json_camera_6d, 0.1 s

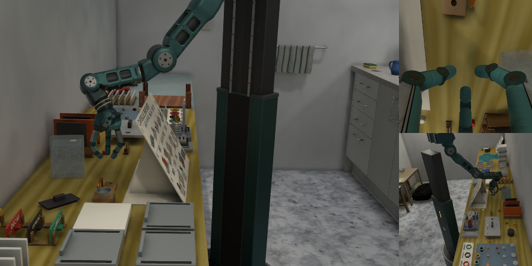R -318 70 1686, -6 96 28, -92 -16 37, 33, tips 0 -25 152, 21 12 152, -22 13 152. Base. Camera 620, 3 -96 -27
{"arm": {"position": [-0.318, 0.070, 1.686], "rotation": [-0.397, 0.231, -0.888, -0.916, -0.164, 0.366], "gripper": 0.033, "thumb": [0.000, -0.025, 0.152], "index": [0.021, 0.012, 0.152], "middle": [-0.022, 0.013, 0.152]}, "base": [0.000, 0.000, 0.000]}

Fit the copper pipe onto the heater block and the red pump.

{"arm": {"position": [-0.315, 0.073, 1.662], "rotation": [-0.621, 0.188, -0.761, -0.782, -0.221, 0.583], "gripper": 0.034, "thumb": [0.000, -0.025, 0.152], "index": [0.022, 0.012, 0.152], "middle": [-0.022, 0.013, 0.152]}, "base": [0.000, 0.000, 0.000]}
